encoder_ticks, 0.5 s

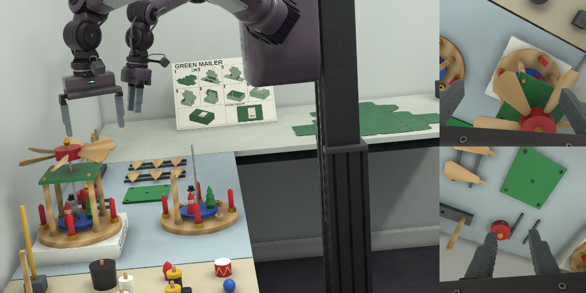R joints 115 56 -117 118 -67 3 121, 468 -208 261, 19 12 -98, -50 87 1, 36. L joints 129 44 -130 98 -75 25 69, 505 270 321, 0 0 -100, 93 36 0, 110. Torso joints 784. Base. Camera 234 1754 649, -1 -96 -26, -100 3 -9
3351,2690,719,3387,1286,2082,3419,36,3511,2549,574,3167,1193,2328,2837,110,784,0,0,2048

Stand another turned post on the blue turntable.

3302,2747,662,3186,1356,2093,3223,36,3512,2549,574,3168,1192,2328,2837,110,784,0,0,2048
